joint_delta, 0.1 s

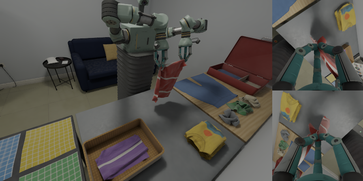R joints 125 30 -106 115 -109 92 55, 485 -105 1189, 34 1 -94, -94 -1 -34, 2, tips 0 -6 148, 7 7 148, -9 6 148. L joints 112 34 -89 116 -124 111 46, 483 123 1190, 34 0 -94, 94 1 34, 0, tips 0 10 148, 4 -5 147, -6 -5 148. Torso joints 436. Base. Camera 972 -625 1492, -65 45 -61, 52 85 8

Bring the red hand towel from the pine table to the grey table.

R500500500500500500500546t500533476i462475461m537477463 L500500500500500500500547t500467476i466522464m537523461
